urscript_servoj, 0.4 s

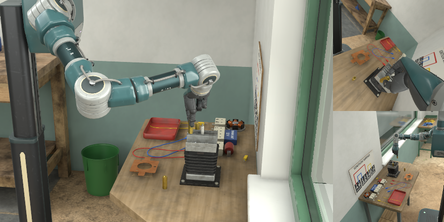R joints 42 48 -38 88 94 -90 -75, 499 -203 231, 1 0 -100, -19 98 0, 2, tips 16 34 124, 16 58 125, 7 45 63, -10 43 56, -22 42 52. Torso joints 876. Base. Camera 475 -1678 829, -3 93 -36, 100 4 0
servoj([0.7254, 0.8296, -0.6676, 1.5342, 1.6450, -1.5672, -1.3080])
rq_move(249)
set_thumb([0.016, 0.034, 0.124])
set_index([0.016, 0.058, 0.125])
set_middle([0.007, 0.045, 0.063])
set_ring([-0.010, 0.043, 0.056])
set_little([-0.022, 0.042, 0.052])
set_torso([0.876])
set_base([0.000, 0.000, 0.0000])

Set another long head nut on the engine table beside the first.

servoj([0.1676, 1.1271, -0.5057, 1.8103, 1.5302, -0.9032, -0.8455])
rq_move(255)
set_thumb([0.018, 0.050, 0.118])
set_index([0.019, 0.043, 0.120])
set_little([-0.021, 0.042, 0.051])
set_base([0.000, 0.000, 0.0006])
